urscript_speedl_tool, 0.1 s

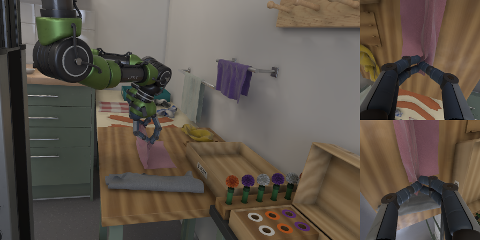R -71 357 946, 27 96 6, 94 -27 22, 0, tips 0 -5 142, 12 6 145, -12 6 144. L -118 357 1140, 26 96 7, -94 27 -22, 0, tips 0 5 143, 12 -8 146, -12 -7 145. Camera 455, 3 28 96, 99 -10 0

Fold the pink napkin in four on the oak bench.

speedl(in_tool([-0.005, -0.104, -0.038, -0.03, -0.02, -0.01]), a=5) # right
rq_move(255) # right
set_thumb([0.000, 0.000, 0.000]) # right
set_index([0.000, 0.000, 0.000]) # right
set_middle([0.000, 0.000, 0.000]) # right
speedl(in_tool([0.002, 0.099, -0.039, 0.00, 0.00, 0.00]), a=5) # left
rq_move(255) # left
set_thumb([0.000, 0.000, 0.000]) # left
set_index([0.000, 0.000, 0.000]) # left
set_middle([0.000, 0.000, 0.000]) # left
